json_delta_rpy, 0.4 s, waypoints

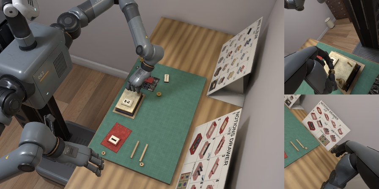R 439 -302 305, -1 0 -100, 97 25 -1, 96, tips 17 -13 122, 29 106 123, 6 107 125, -18 107 121. L 421 197 103, 1 1 -100, 42 91 1, 4, tips 17 -31 107, 25 -58 109, 6 -45 64, -14 -43 57. Base. Camera 760 -568 1205, -22 55 -81, 93 38 0

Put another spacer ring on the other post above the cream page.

{"right": {"thumb": {"thumb_x": 0.0, "thumb_y": 0.1, "thumb_z": 0.0}}, "left": {"position": {"x": -47.9, "y": 2.7, "z": -6.4}, "rotation": {"roll": -0.3, "pitch": 0.9, "yaw": -13.6}, "grip": 0.00, "thumb": {"thumb_x": 1.1, "thumb_y": -3.9, "thumb_z": -1.0}, "index": {"index_x": 0.0, "index_y": 4.9, "index_z": -2.8}, "middle": {"middle_x": 0.0, "middle_y": 0.5, "middle_z": 0.7}, "ring": {"ring_x": 0.1, "ring_y": 0.1, "ring_z": 0.3}}}
